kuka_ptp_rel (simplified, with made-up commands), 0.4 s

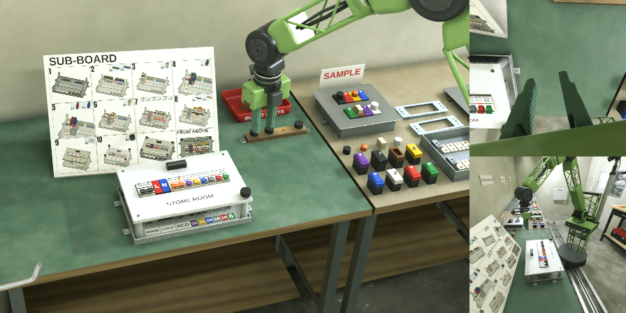R joints 6 34 97 0 48 16, 857 -82 126, 0 0 -100, -38 -93 0, 33. Torso joints 566. Base. Camera 176 1213 1165, 40 -68 -61, -84 -54 5

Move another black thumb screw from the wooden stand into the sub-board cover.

PTP_REL {A1 5.31, A2 3.55, A3 -5.86, A4 0.12, A5 2.24, A6 -26.62}
